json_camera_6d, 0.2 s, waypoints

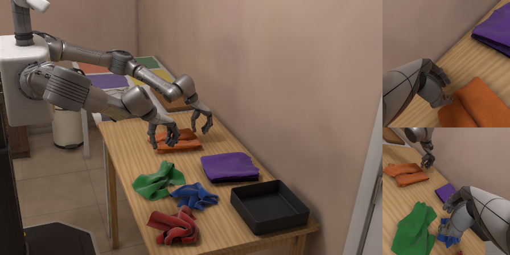R -108 58 1625, -4 89 45, 83 -22 52, 39, tips 14 23 134, 25 78 135, 7 78 135, -12 79 131. L 38 12 2032, -18 89 41, -97 -9 -24, 28, tips 15 -29 134, 25 -73 136, 6 -73 136, -11 -73 131. Base. Camera 1747, 4 -90 -44
{"right": {"position": [-0.108, 0.058, 1.625], "rotation": [-0.562, -0.388, 0.731, 0.826, -0.224, 0.517], "gripper": 0.039, "thumb": [0.014, 0.023, 0.134], "index": [0.025, 0.078, 0.135], "middle": [0.007, 0.078, 0.135], "ring": [-0.012, 0.079, 0.131]}, "left": {"position": [0.038, 0.012, 2.032], "rotation": [0.181, 0.441, -0.879, -0.966, -0.088, -0.243], "gripper": 0.028, "thumb": [0.015, -0.029, 0.134], "index": [0.025, -0.073, 0.136], "middle": [0.006, -0.073, 0.136], "ring": [-0.011, -0.073, 0.131]}, "base": [0.000, 0.000, 0.000]}

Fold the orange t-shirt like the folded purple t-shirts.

{"right": {"position": [-0.108, 0.058, 1.625], "rotation": [-0.570, -0.381, 0.728, 0.821, -0.227, 0.524], "gripper": 0.038, "thumb": [0.014, 0.023, 0.134], "index": [0.025, 0.077, 0.135], "middle": [0.006, 0.076, 0.135], "ring": [-0.012, 0.079, 0.131]}, "left": {"position": [0.030, -0.021, 2.040], "rotation": [0.073, 0.442, -0.894, -0.986, -0.102, -0.131], "gripper": 0.040, "thumb": [0.014, -0.023, 0.134], "index": [0.025, -0.079, 0.136], "middle": [0.006, -0.079, 0.136], "ring": [-0.011, -0.080, 0.131]}, "base": [0.000, 0.000, 0.000]}
